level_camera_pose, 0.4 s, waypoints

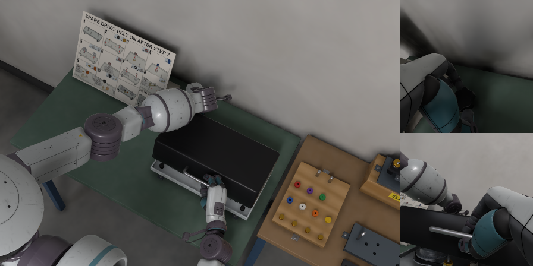R 96 1572 687, -22 58 79, 34 -71 62, 0, tips 21 43 153, 24 73 155, 9 54 93. L 66 1725 1098, 0 100 0, 38 0 -92, 24, tips 24 -27 133, 25 -89 135, 9 -54 93. Base. Camera 2537, 4 87 49, 100 -5 0
R524893422478558579534429562000t500500500i500500500m500500500 L517931524500600500538500408024t500500500i500500500m500500500 B500500500

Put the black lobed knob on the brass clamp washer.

Rt501503499 L517931524500600500538500408007t501491497i502509496m500501496
